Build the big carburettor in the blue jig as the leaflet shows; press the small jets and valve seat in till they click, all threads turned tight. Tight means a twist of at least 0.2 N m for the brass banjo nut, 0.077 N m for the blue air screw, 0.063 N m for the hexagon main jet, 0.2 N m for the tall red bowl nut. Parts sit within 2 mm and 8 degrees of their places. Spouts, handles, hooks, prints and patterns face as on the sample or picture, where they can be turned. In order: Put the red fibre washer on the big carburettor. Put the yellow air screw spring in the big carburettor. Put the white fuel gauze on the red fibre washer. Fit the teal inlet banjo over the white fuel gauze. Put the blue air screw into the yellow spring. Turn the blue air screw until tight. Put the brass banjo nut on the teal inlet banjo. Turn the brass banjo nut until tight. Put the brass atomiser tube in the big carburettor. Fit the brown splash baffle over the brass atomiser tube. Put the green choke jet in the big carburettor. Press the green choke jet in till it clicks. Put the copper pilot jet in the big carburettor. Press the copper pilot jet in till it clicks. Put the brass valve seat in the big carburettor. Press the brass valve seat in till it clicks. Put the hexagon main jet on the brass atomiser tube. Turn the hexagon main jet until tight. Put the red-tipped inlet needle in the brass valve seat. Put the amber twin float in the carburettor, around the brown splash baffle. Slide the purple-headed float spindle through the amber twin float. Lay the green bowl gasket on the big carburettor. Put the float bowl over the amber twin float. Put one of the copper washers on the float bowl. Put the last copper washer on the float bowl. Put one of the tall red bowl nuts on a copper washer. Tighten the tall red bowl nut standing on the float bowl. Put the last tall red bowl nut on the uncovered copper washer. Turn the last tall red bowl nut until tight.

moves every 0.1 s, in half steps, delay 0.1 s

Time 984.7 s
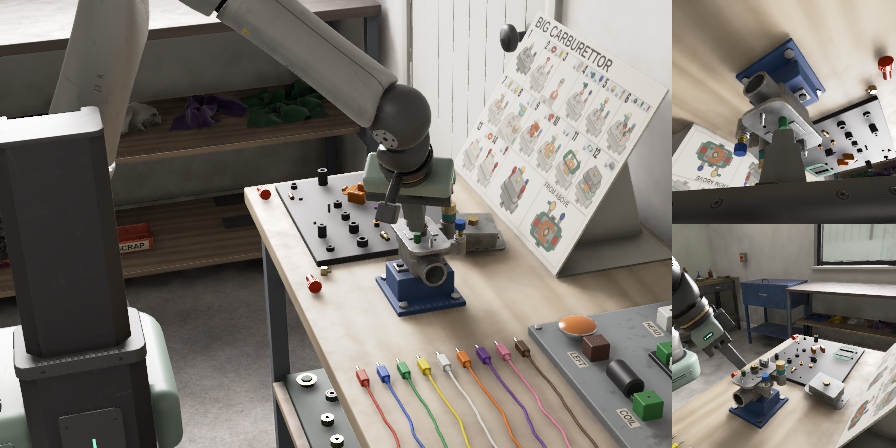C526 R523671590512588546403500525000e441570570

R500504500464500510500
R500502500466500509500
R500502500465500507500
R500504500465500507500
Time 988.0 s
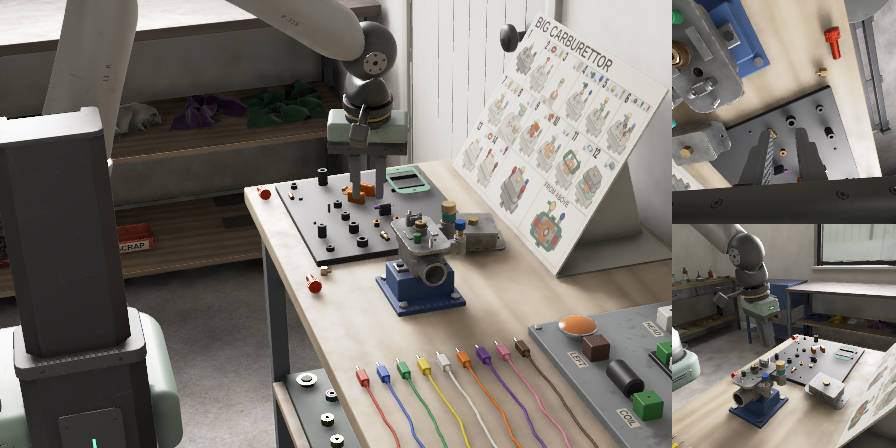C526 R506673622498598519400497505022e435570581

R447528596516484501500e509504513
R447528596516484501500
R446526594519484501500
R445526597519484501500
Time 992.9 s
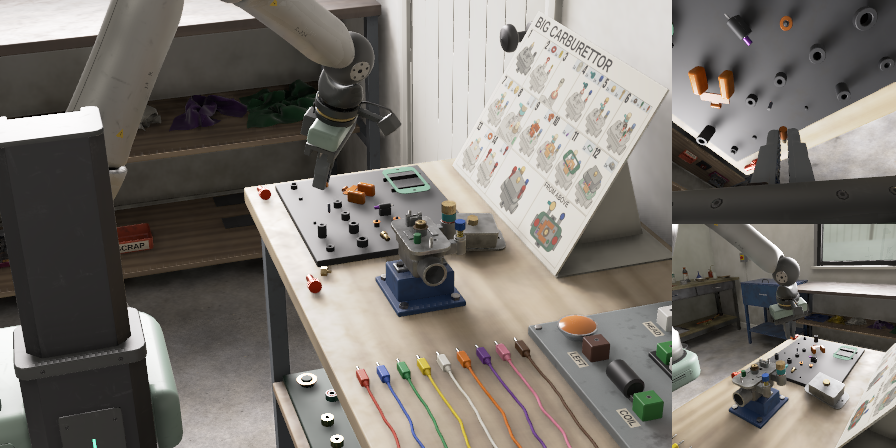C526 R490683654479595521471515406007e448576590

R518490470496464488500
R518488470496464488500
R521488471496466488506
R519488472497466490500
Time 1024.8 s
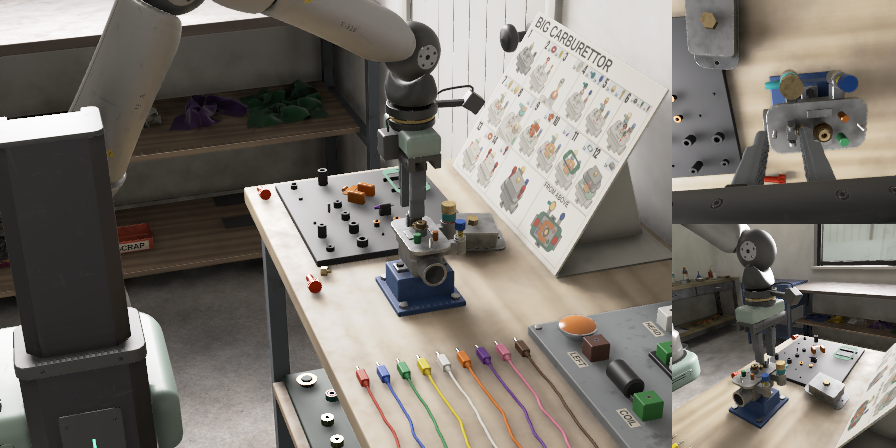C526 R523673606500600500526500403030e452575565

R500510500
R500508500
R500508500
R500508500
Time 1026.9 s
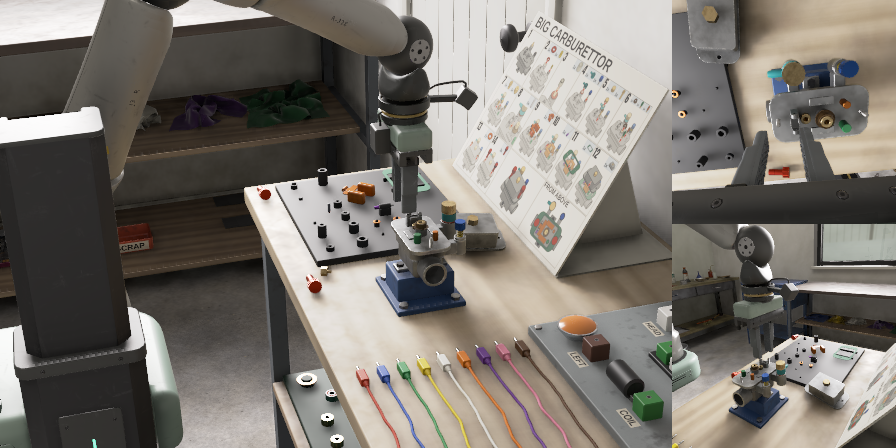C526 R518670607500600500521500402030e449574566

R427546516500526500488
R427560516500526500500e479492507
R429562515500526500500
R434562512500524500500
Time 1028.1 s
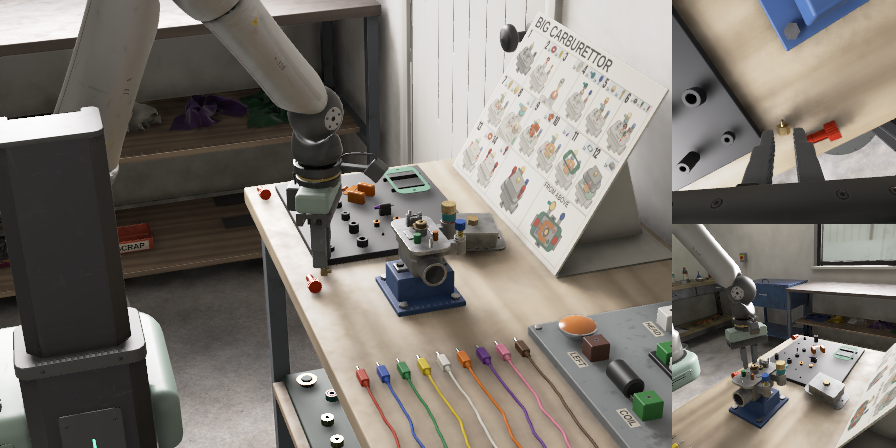C526 R490696613500600500482500402018e443571572

hold
R500512500500498500500
R500522500500496500500
R500522500
R500514500500498500500
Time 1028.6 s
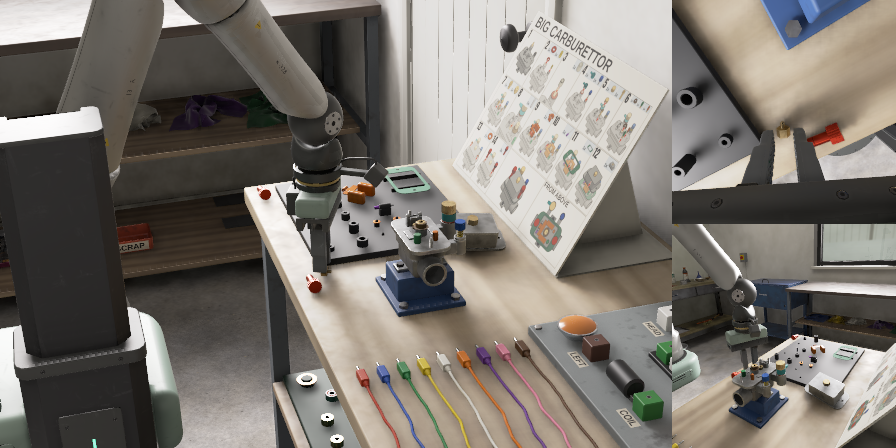C526 R490698613500600500484500401018e445572573

R500510500
R502506499
hold
hold
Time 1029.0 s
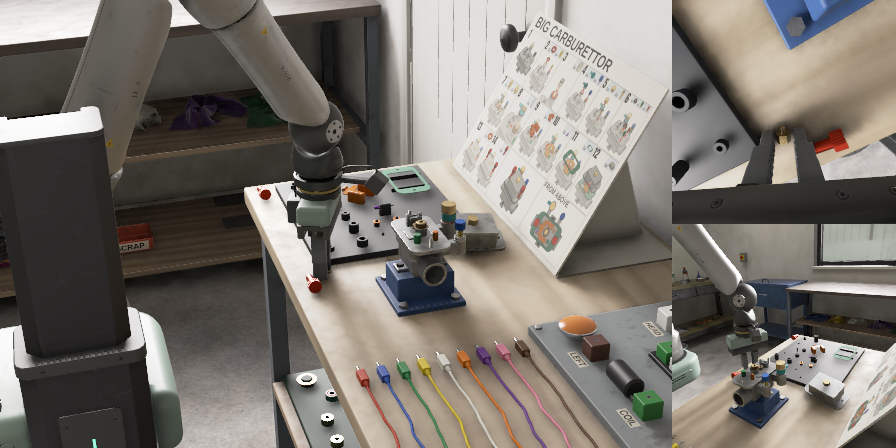C526 R490701613500600500484500401018e447573573

R500500500500500500496
hold
R500500500500500500496
hold
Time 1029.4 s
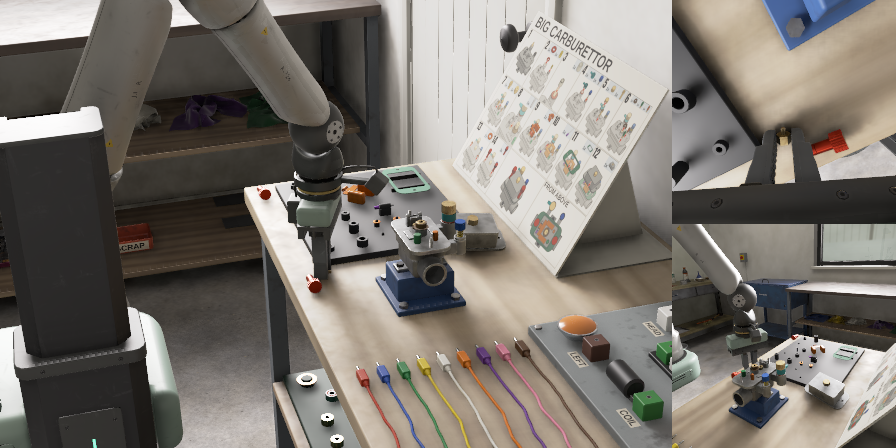C526 R490701613500600500484500401013e447573573

R501500502500500500497
hold
R500500500500500500497
R499500498500500500497
R500500500500500500497
R500498500500500500497
R500488500500500500497
R500476500503500501497
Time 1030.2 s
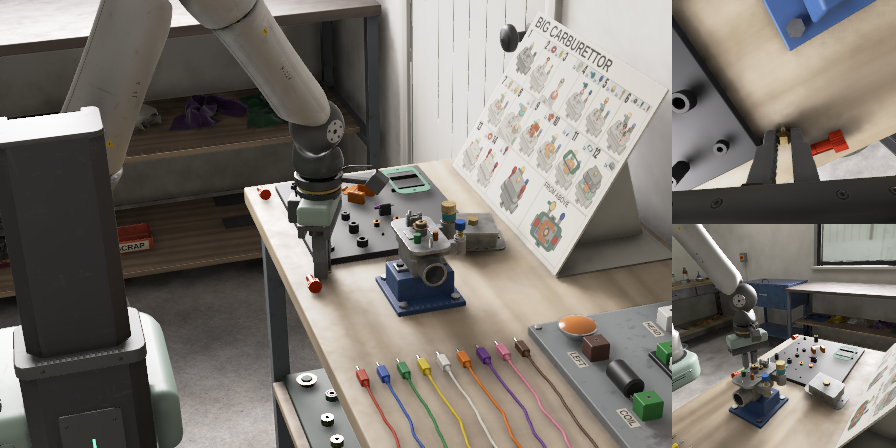C526 R490700613500600500484500401013e447573573

R502468499510508510497e490494473
R505464497517514520497
R512464493522516525497
R515464494522518525497
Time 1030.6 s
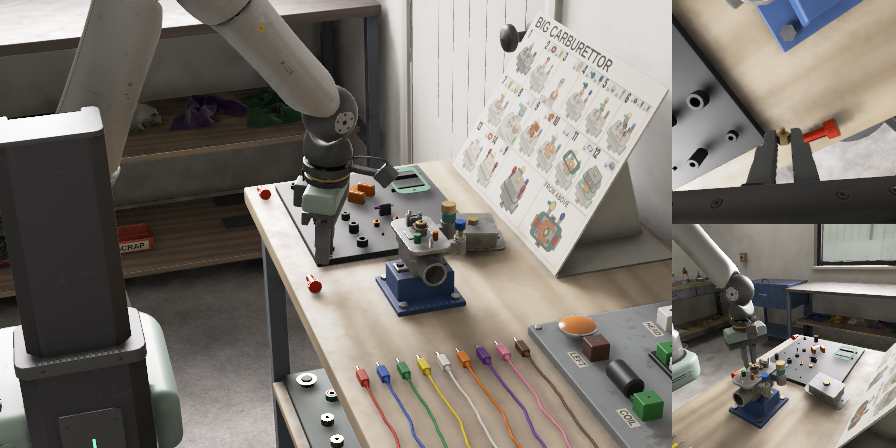C526 R491693613491599509477507403013e445572568

R520468491522518525497
R520470491522518525497
R524470490522518525497
R524472490522518525497
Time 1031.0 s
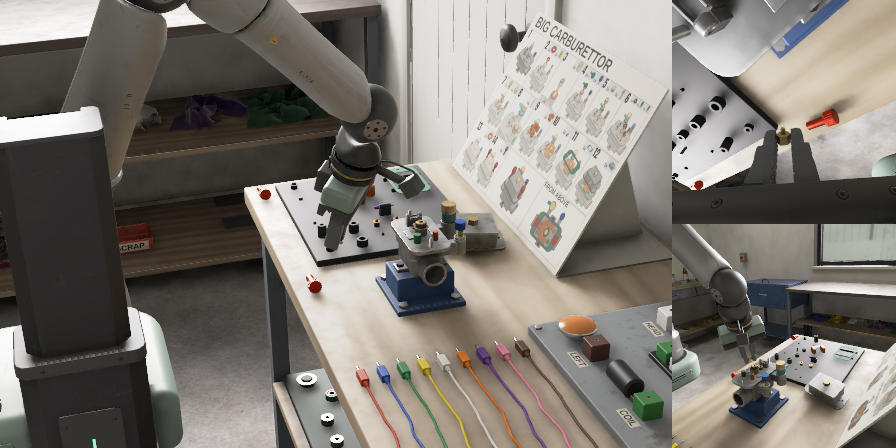C526 R495686611475593528462517409013e448573561

R526474489522518525497
R525474487520518525497
R527474488520518525497e536526456
R527476488523518526497
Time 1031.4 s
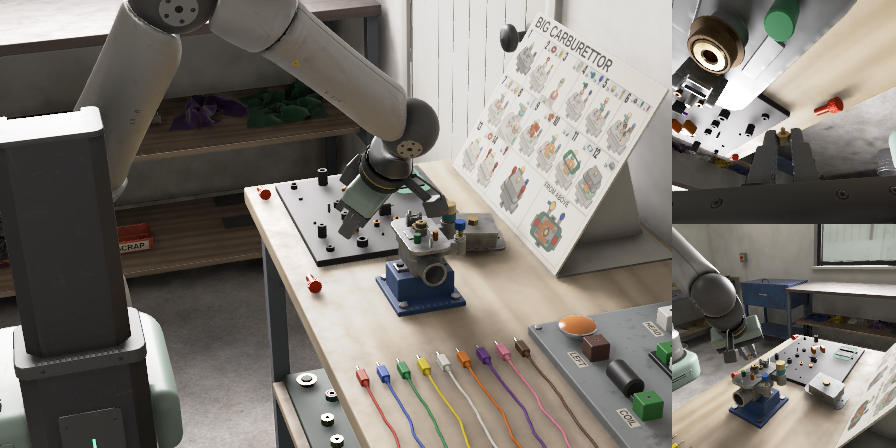C526 R501680608464581547446523419013e455577553

R527476488522518525506
R526476489522516525500
R526476489522516525500
R529476487522518525500e524524481
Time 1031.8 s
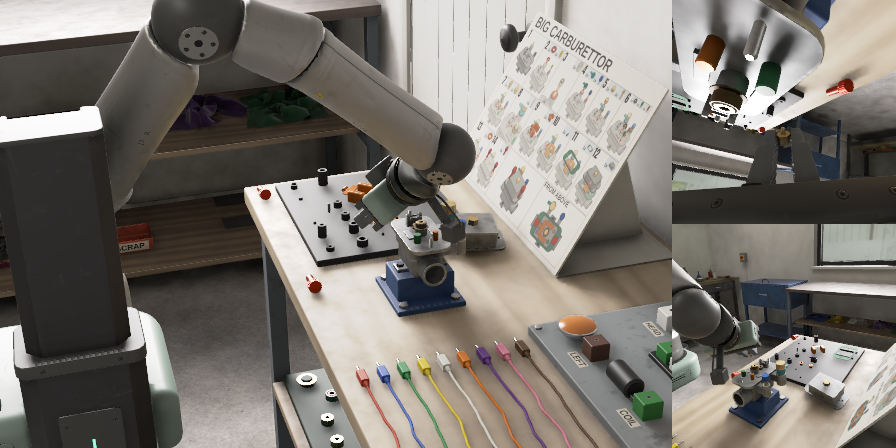C526 R507674606457564564432524431012e462583544

R527474488522518525500e522522486
R527474490522518525500e521520489
R527476488522518525500e521520489
R528476489522518525500e519522485
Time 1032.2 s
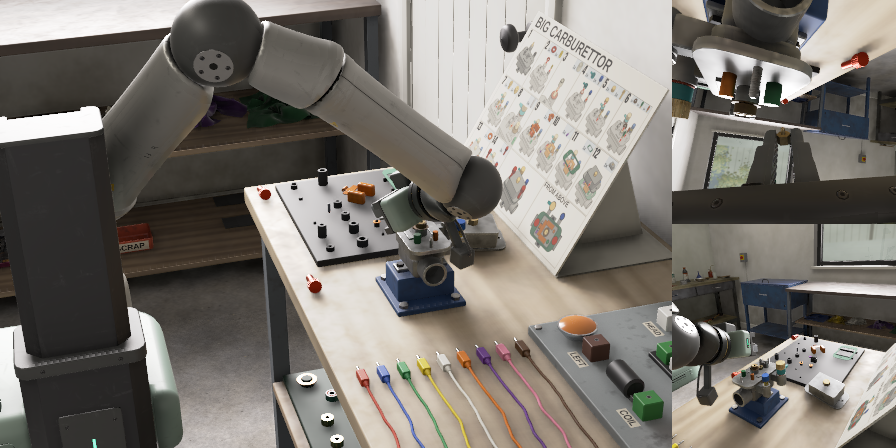C526 R513668603457544579419520445012e467588540

R529478487522518525500e520522491
R531480486522518525506e520522491
R530482489522518525500e521524489
R531488486522518525500e521524493
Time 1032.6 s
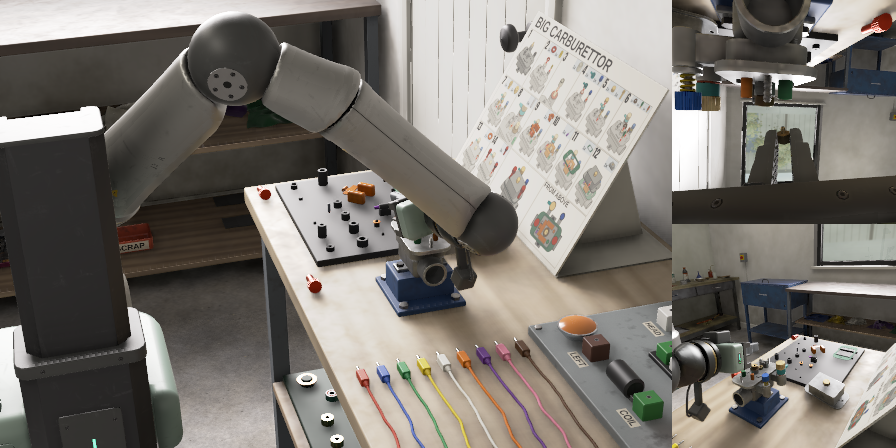C526 R519664600463522590409512460011e471593538

R527502488521518523500e524530490
R520518491520516521500e525534480
R511522494515510515500
R504520498506506508500
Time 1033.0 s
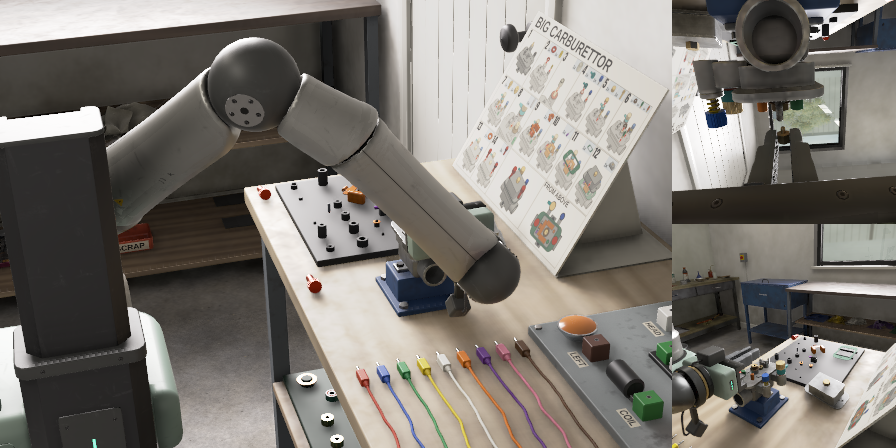C526 R525665597472502596404502472011e476600535

hold
hold
hold
R498506501
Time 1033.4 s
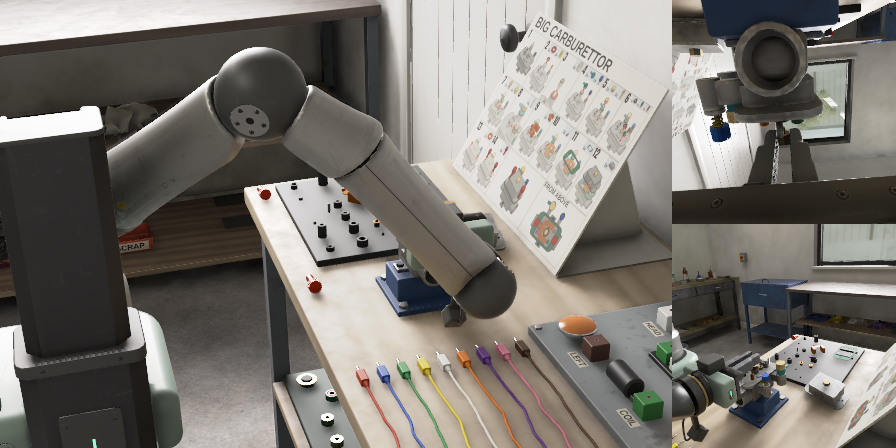C526 R525667597474500597403500474011e478602534

R500510500
R500510500
R500508500
hold
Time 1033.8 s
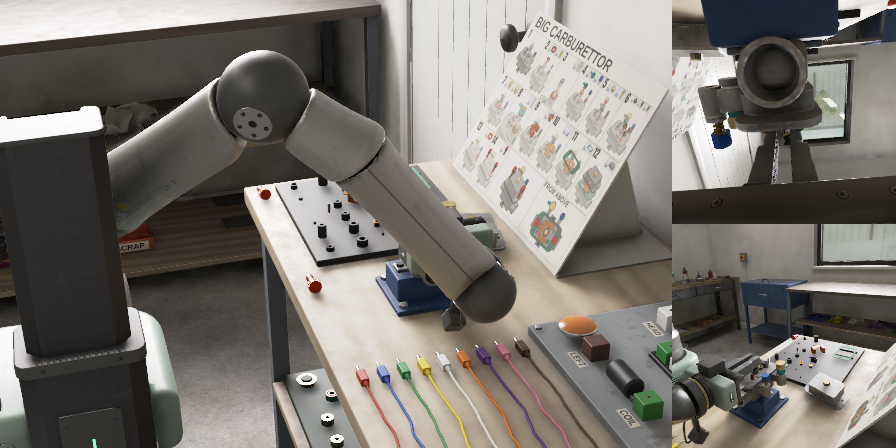C526 R525669597474500597403500474011e479603534

R500504500
R500504500
R500504500
hold
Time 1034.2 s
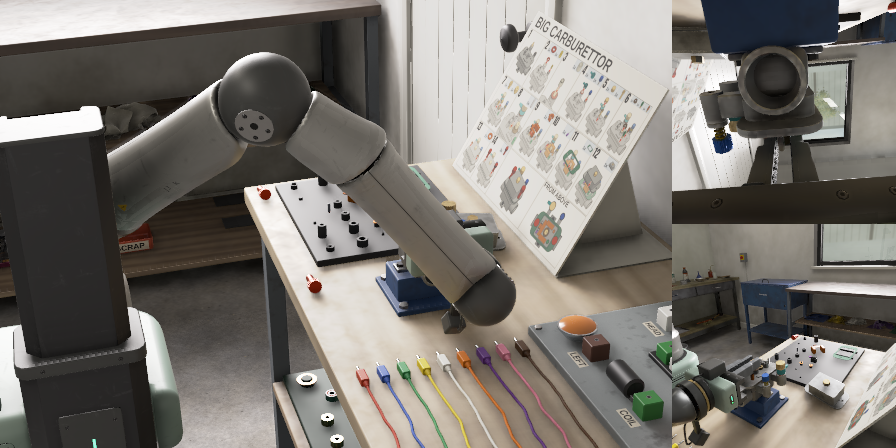C526 R525670598474500597403500474011e479603534

hold
R500500500500500500510
hold
hold
R500498500
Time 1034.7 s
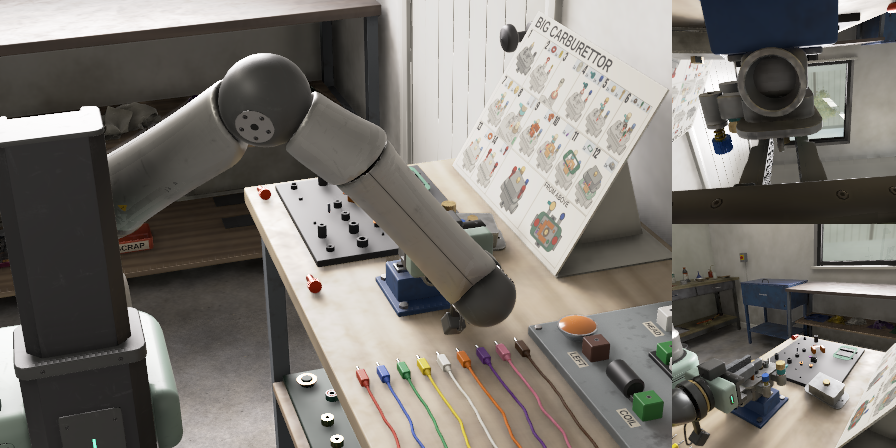C526 R525670598474500597403500474021e479603534

hold
hold
hold
R500494500495500498500
R500490500486500496500
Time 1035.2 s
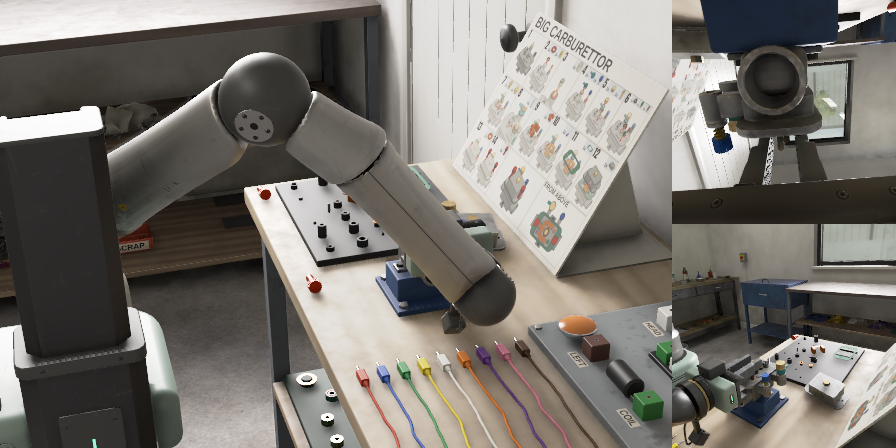C526 R525669598474500597403500474021e479603534

R500494500476500493500
R500498500468500490500
R500500500463500490500
R501502497463500490500
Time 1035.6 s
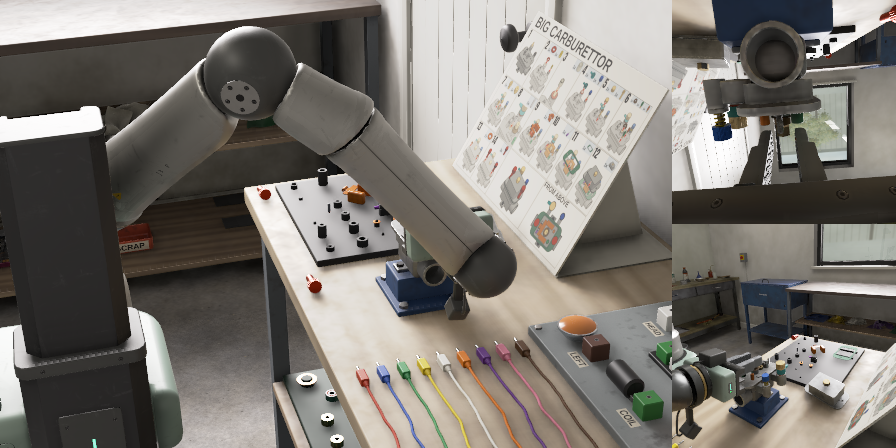C526 R525668597474517595403501474021e474596538

R502504499463500490500
R500504500463500490500
R500502500463500490500
R499502498463500490500
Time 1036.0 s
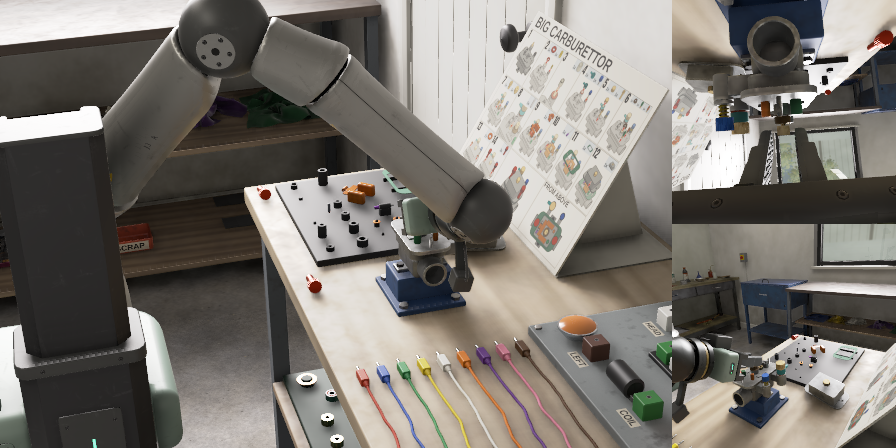C526 R525669597477545586404500474021e467587547

R500502500463500490500
R502502499463500490500e467474531
R502502499463500490500
R499502498463500490500
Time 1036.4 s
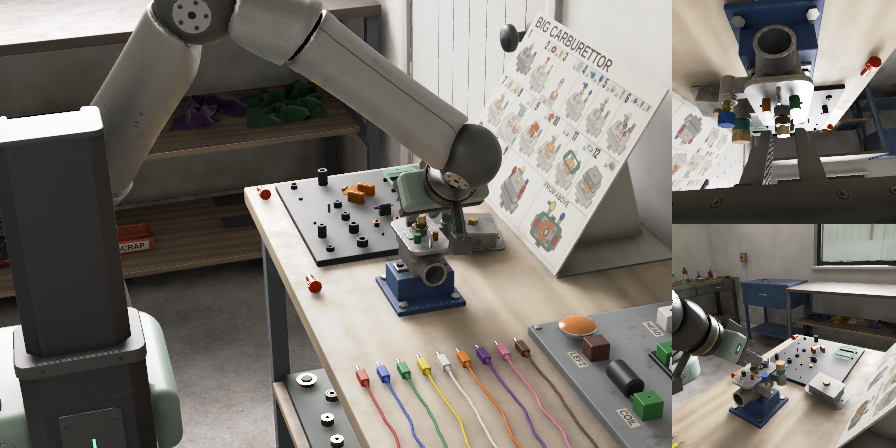C526 R525669597481569570404500474021e460580555

R498502501463500490500
R500502500463500490504
R502502499463500490500
R502502499463500490500
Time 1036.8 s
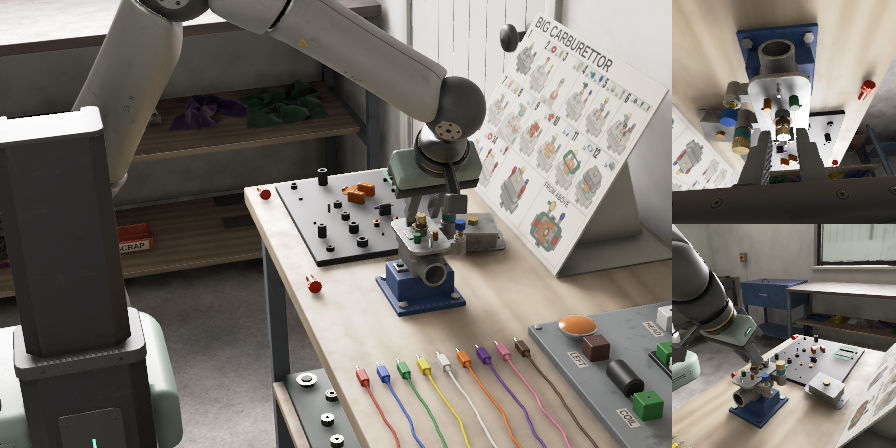C526 R525670597487587548404500474025e454576562

R500502500463500490500
R499502498463500490494
R499502498463500490500
R500504500465500489500
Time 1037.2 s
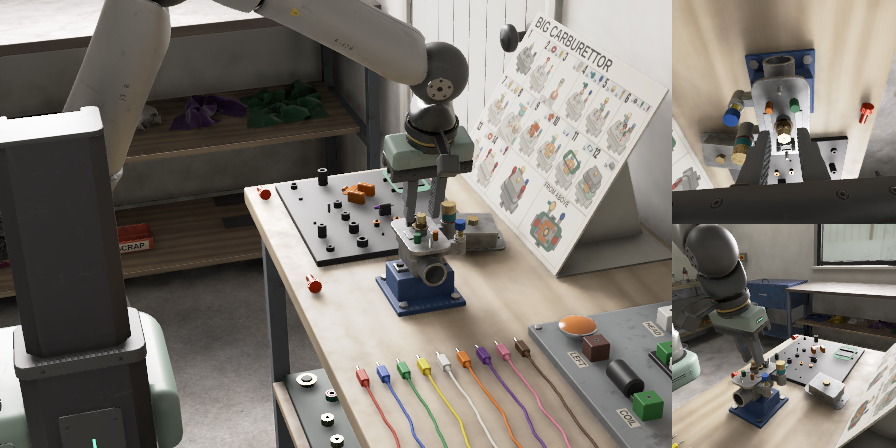C526 R525670597494597522403500474019e449573569

R500506500471500493500
R500508500481500494500
R500506500490500498500
hold
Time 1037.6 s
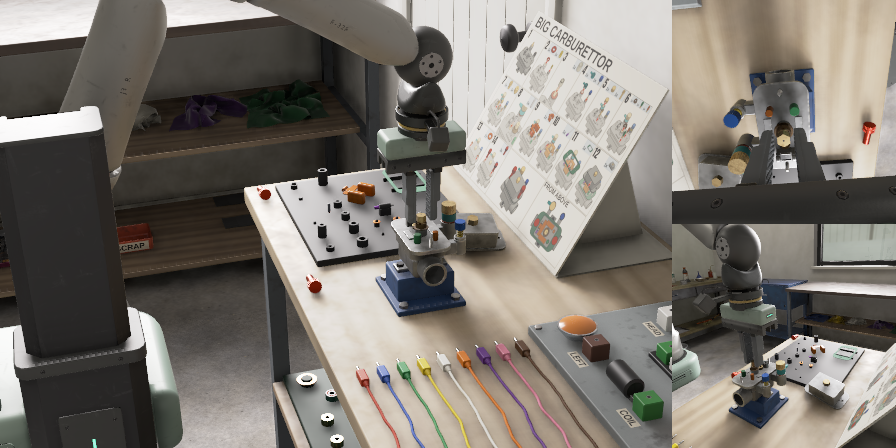C526 R525671596500600501403500474019e447573574

R502500499500500500500
hold
R500500500500492500500
R500500500500454500500e502500487
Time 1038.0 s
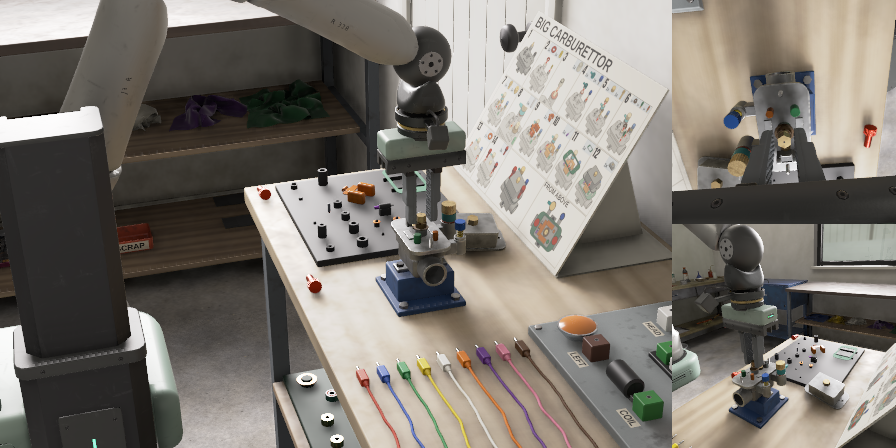C526 R525672596500600500403500474019e447573575

R500500500500414500500
R499500498500396500500
R498500501500394500500
R500500500500394500500
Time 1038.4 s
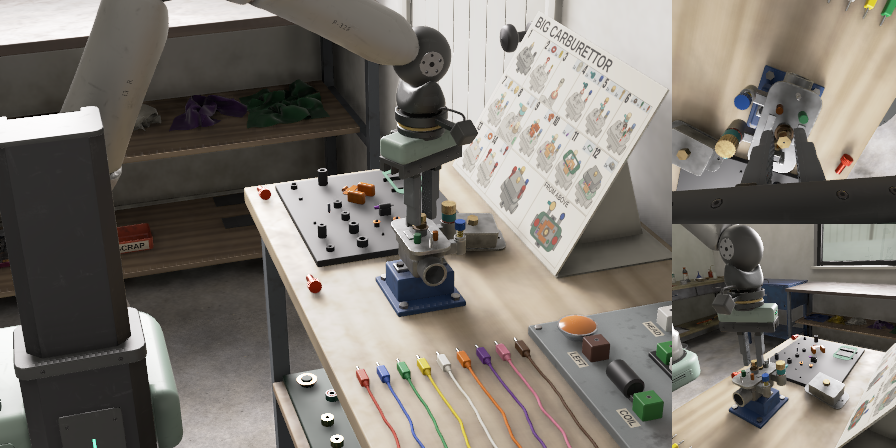C526 R525672596500600500431500428019e448573572

R500500500500392500500e506502481
R500500500500392500500
R499500498500394500500
R499502503501394502500
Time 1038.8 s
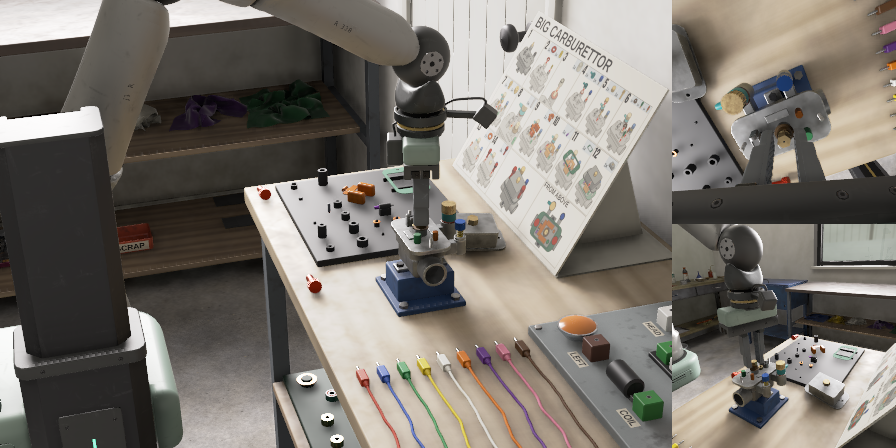C526 R525671596500600500505500400019e449573569

R500502500500392500500
R502500499500392500500e508504480
R500498500500394500500
R502500499500394500500
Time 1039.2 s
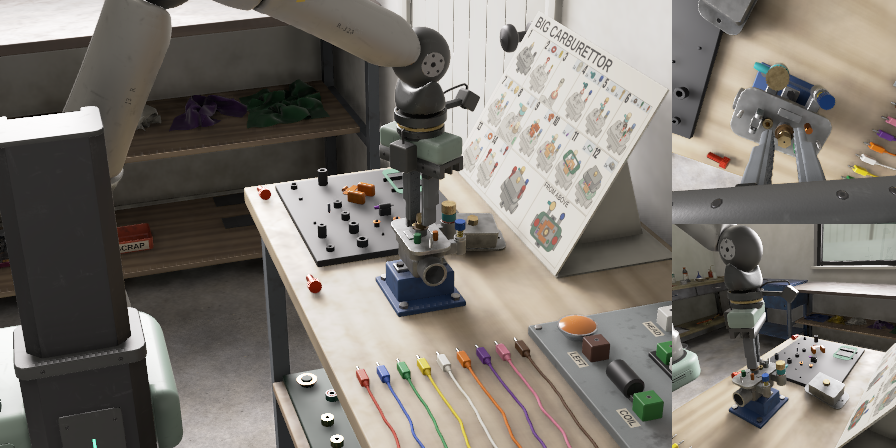C526 R525672597500600500576500435019e450574565

R498500501500394500500e508504480
R500500500500394500500
R500500500500392500500
R498500501500392500500e507506476
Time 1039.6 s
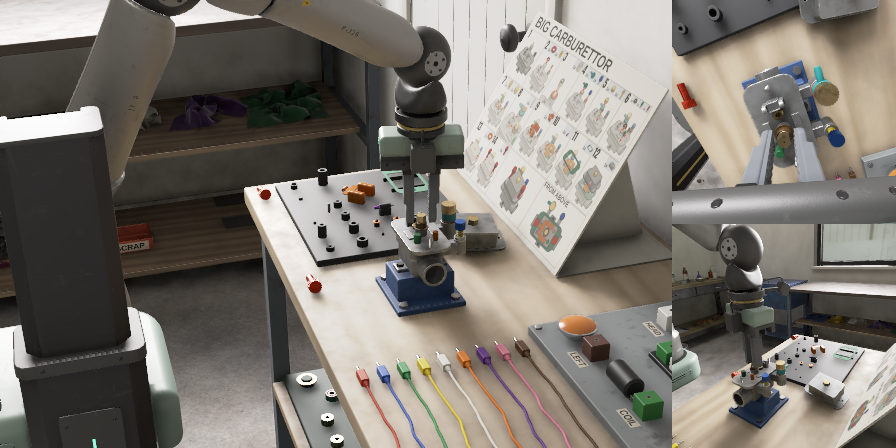C526 R525672596500600500599500510019e451575561

R500500500500400500500
R502500499500438500500
hold
R500500500
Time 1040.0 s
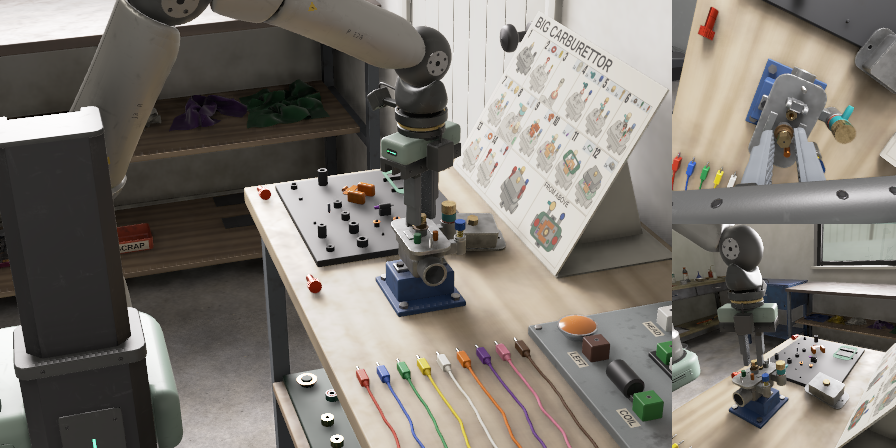C526 R525672596500600500571500570019e453576557

hold
R500500500500500500495
R500500500500502500500
R500500500500512500496
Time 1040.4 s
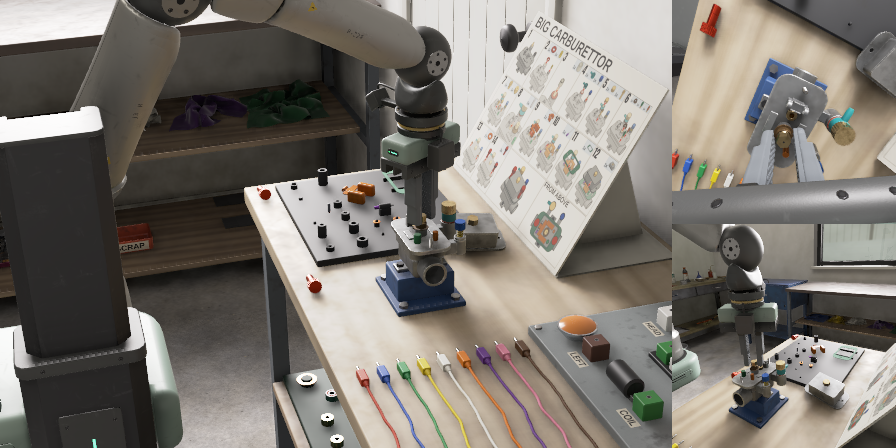C526 R525672596500600500570500571014e453576557

R500500500500548500500
R500500500500584500496
R500500500500600500500
R500500500500604500500e493496517
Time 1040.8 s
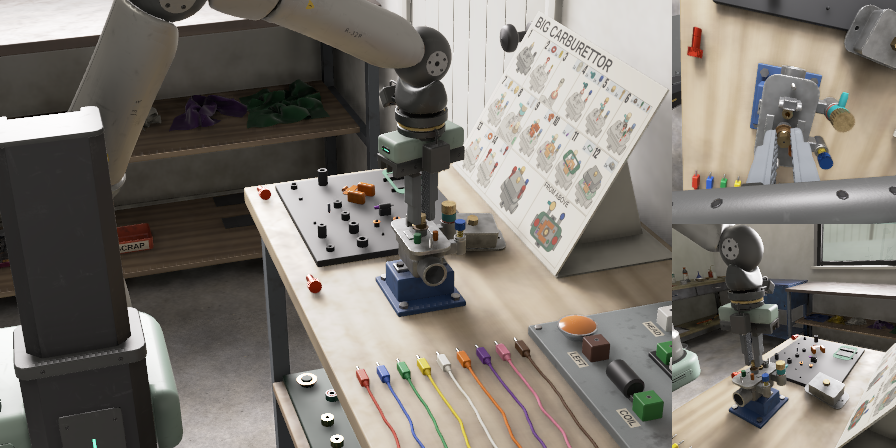C526 R525672596500600500590500543012e452575560

R500500500500604500500
R500500500500604500500
R500500500500604500500
R500500500500604500500e494496514
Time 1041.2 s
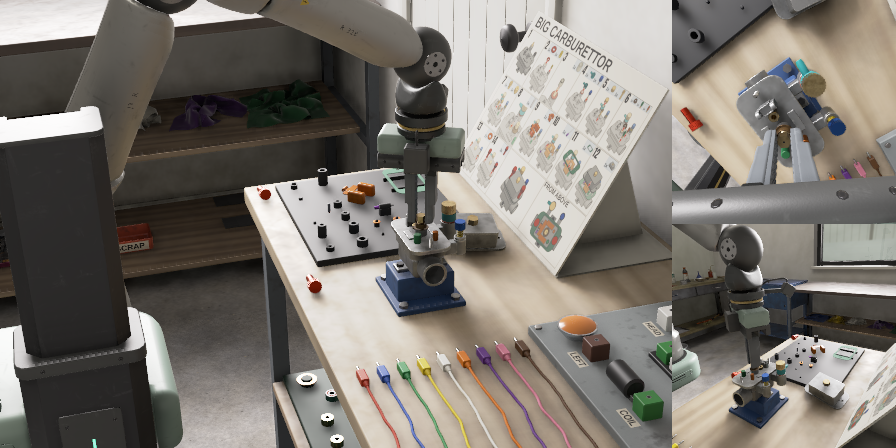C526 R525672596500600500594500466012e450574564

R500500500500604500500
R500500500498604501500
R500502500498604501500
R500502500500604500500e497498511
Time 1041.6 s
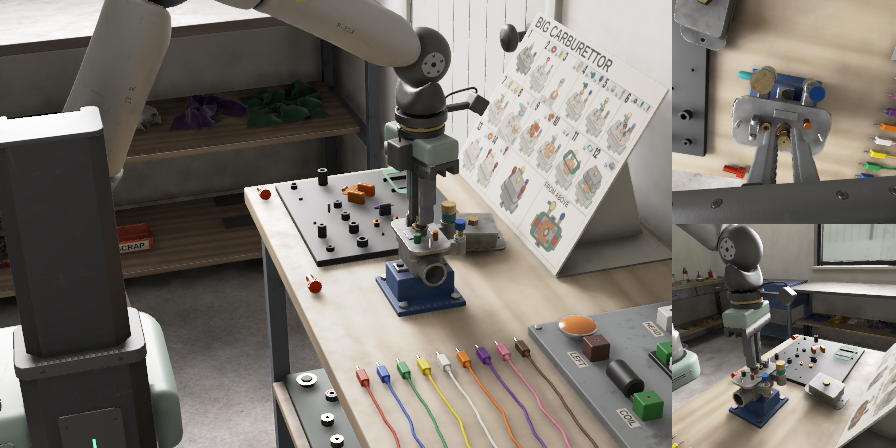C526 R525672596500600500542500409012e449573568

R500502500500604500500
R500502500500604500500
R500502500500604500500
R500502500500604500500
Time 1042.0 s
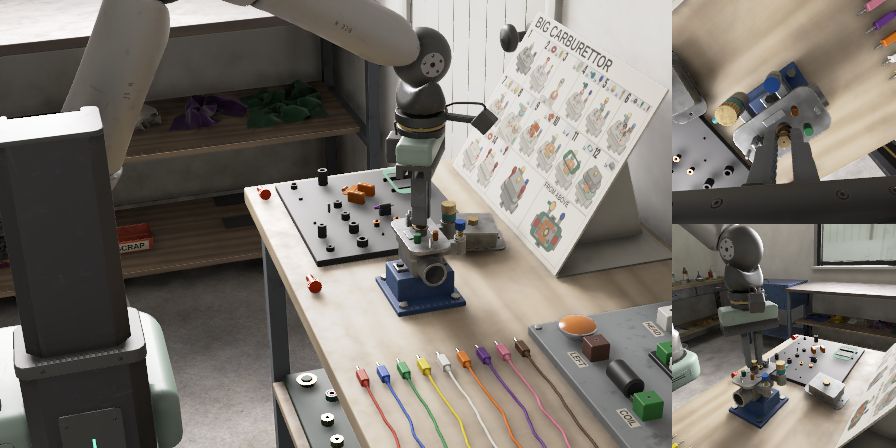C526 R525672596500600500465500406012e448573571

R500502500500604500500e498500508
R500502500500604500500
R500502500500604500500
R500502500500604500500
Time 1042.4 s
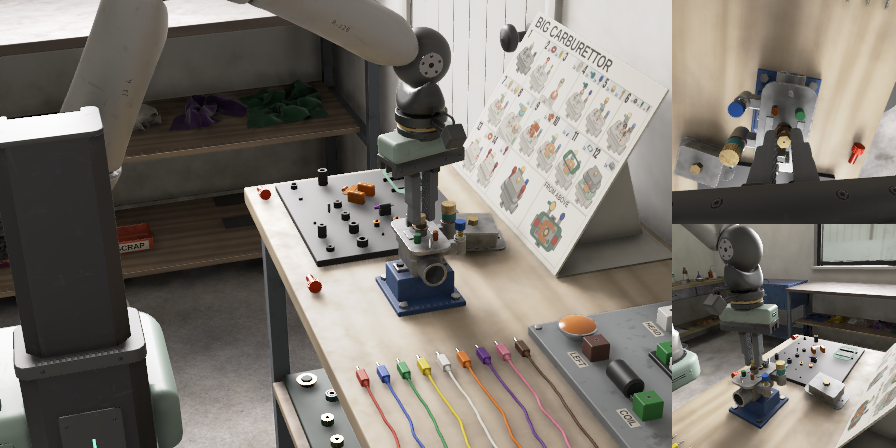C526 R525672596500600500409500459012e448573573

R500502500500604500500
R500502500498604501500e498500510
R500502500498604501500
R500502500500598500500
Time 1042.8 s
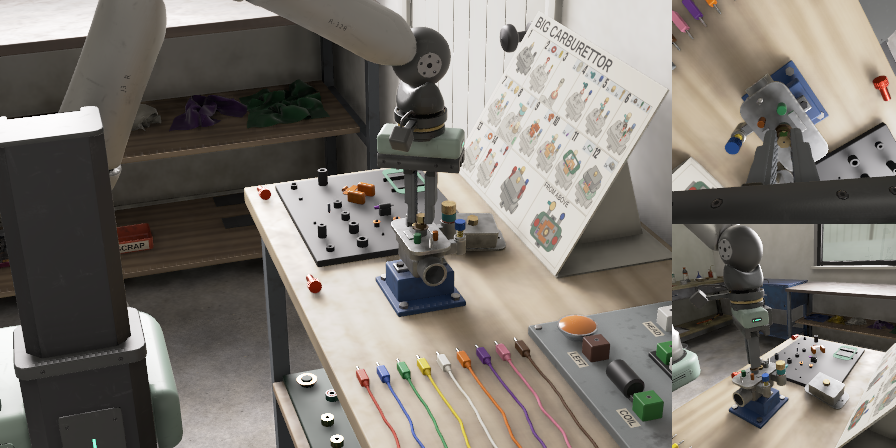C526 R525672596500600500407500536012e447573576

R500502500500560500500
R500502500500520500500
hold
R500502500500500500500
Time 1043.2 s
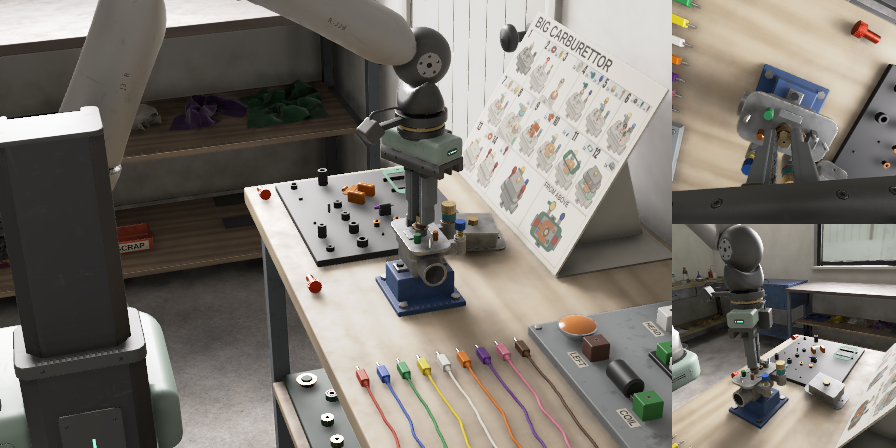C526 R525672596500600500433500575012e446573578

hold
R500502500500498500510
R500502500500496500506
R500500500500488500500
R500498500500452500500
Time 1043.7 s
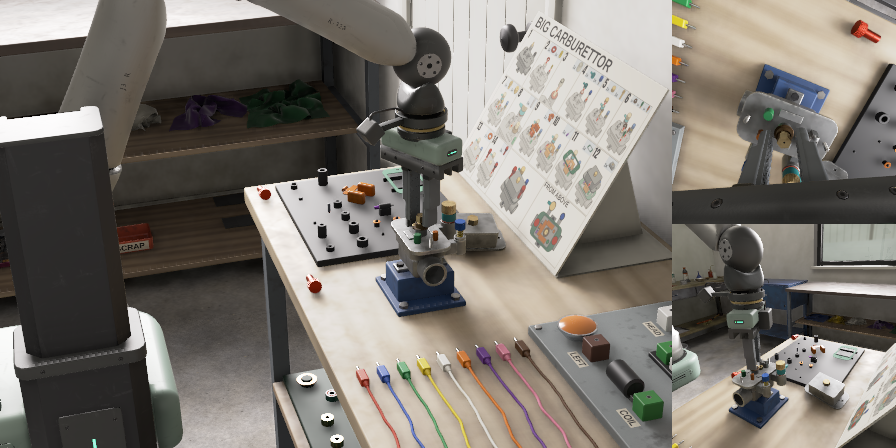C526 R525672596500600500433500574020e446573578

R500500500500414500500
R500500500500396500500e504500482
R500500500500394500500
R500500500500396500500
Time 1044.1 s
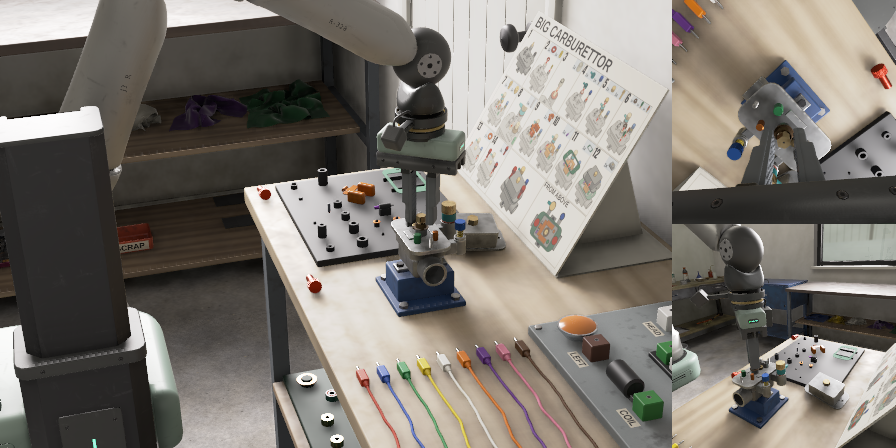C526 R525672597500600500404500529018e447573576

R500500500500396500500
R500500500500394500500
R500500500500394500500e506502481
R500500500501394502500
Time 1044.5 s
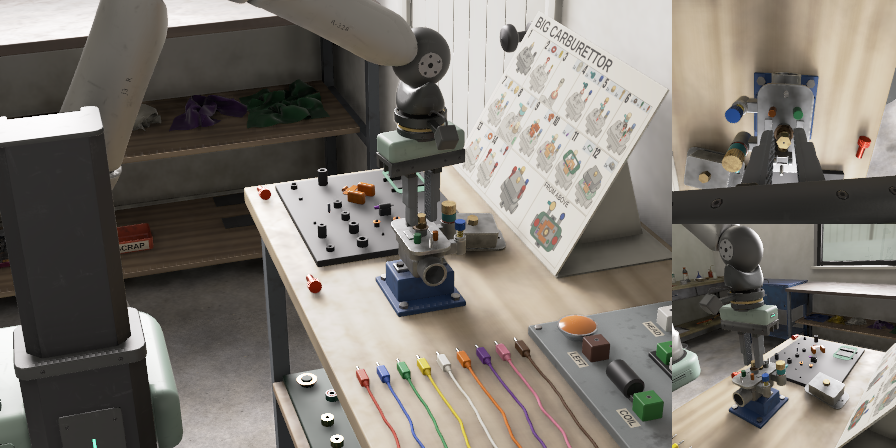C526 R525672596500600500413500451018e447573574

R499500498501394502500
R500500500500394500500
R500500500500396500500
R500500500500396500500
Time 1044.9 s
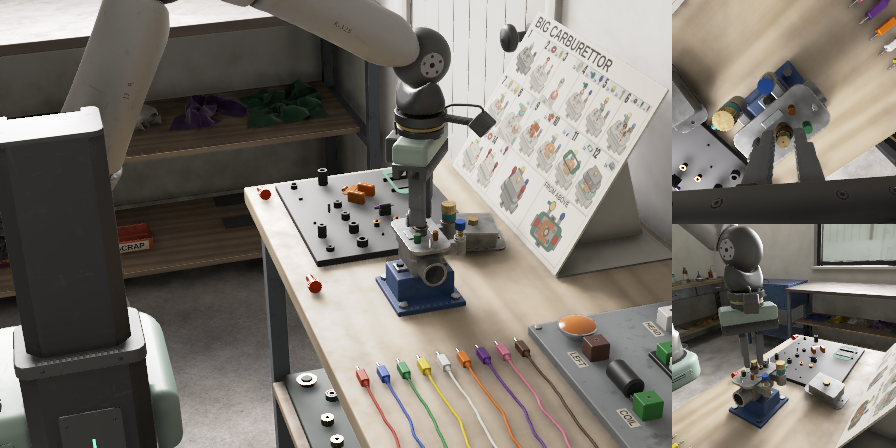C526 R525672596500600500475500403018e448573570

R501500502500394500500e506502481
R500500500500394500500
R502502499500396500500
R498500501500394500500
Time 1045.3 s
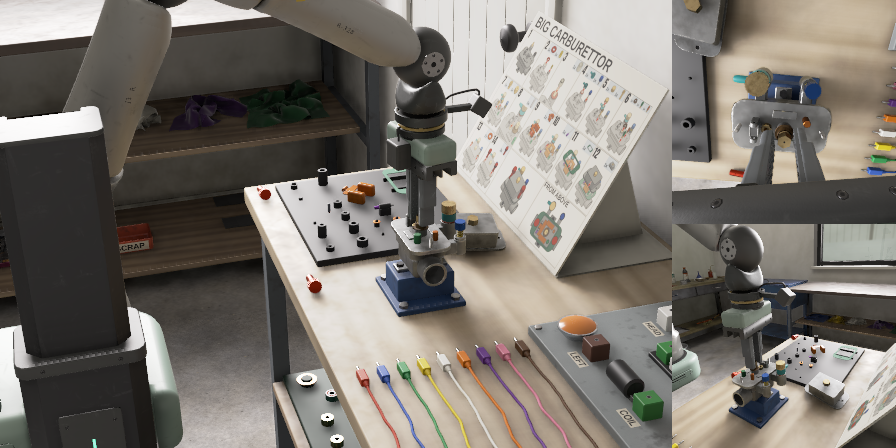C526 R525672596500600500552500415018e449574567

R500500500500394500500e507504478
R500500500500394500500
R502500499500396500500
R498500501500394500500
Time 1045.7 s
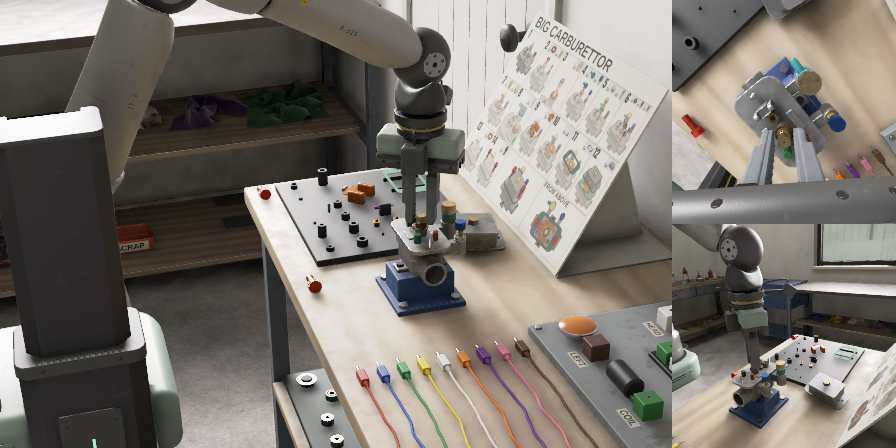C526 R525672596500600500598500478018e451574563

R500500500500394500500e508506477
R500500500500396500500
R500500500500396500500
R498500501500394500500e511508474
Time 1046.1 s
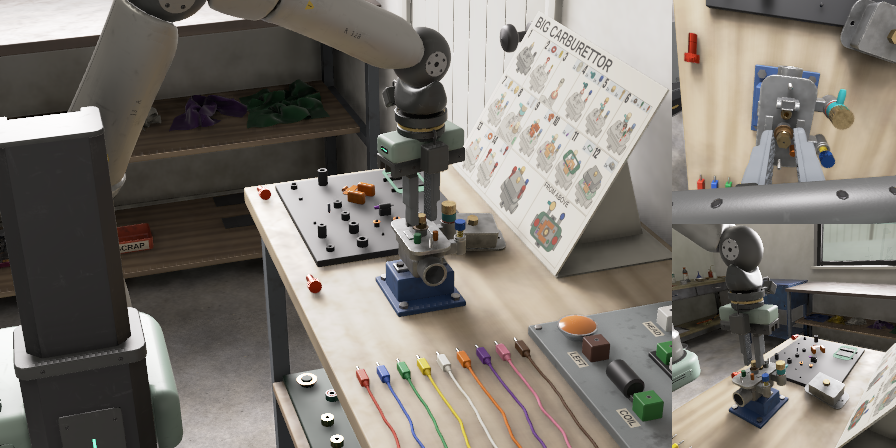C526 R525672596500600500584500554018e452575558

R500500500500402500500
R502500499500440500500
R500500500500478500500
R500500500
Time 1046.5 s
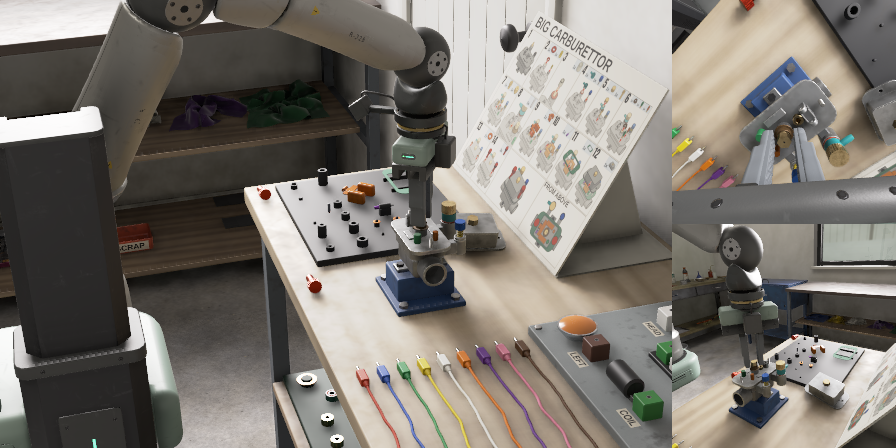C526 R525672596500600500533500595018e454577554

hold
R500500500500502500495
R500500500500504500500
R500500500500512500500
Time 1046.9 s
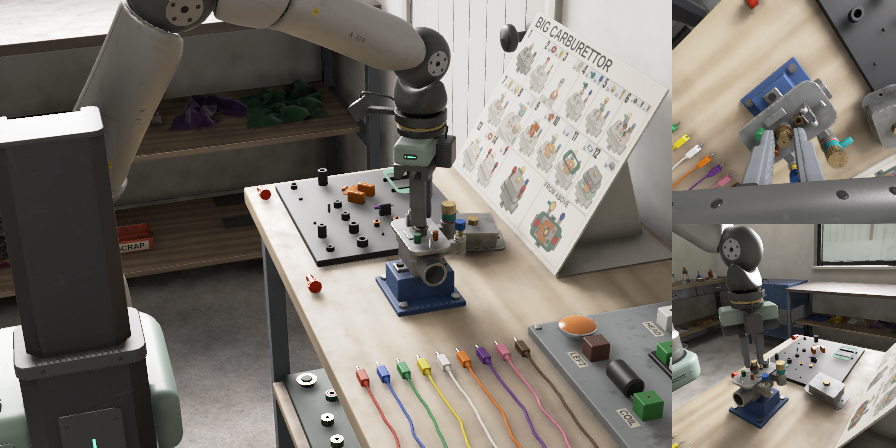C526 R525672596500600500531500595018e454577554

R500500500500548500500
R500500500500584500500
R500500500500600500496
R500500500500604500500e492494520
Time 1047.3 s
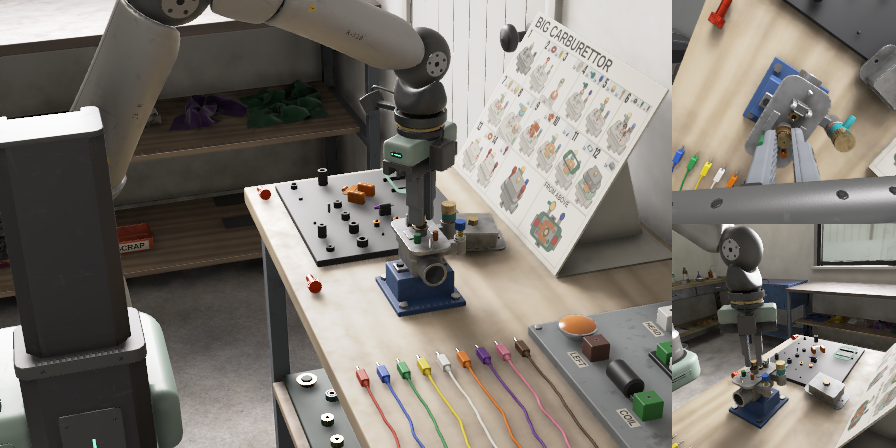C526 R525672596500600500569500572012e453576557

R500500500500606500497
R500500500500604500500
R500500500500604500497
R500500500500604500500
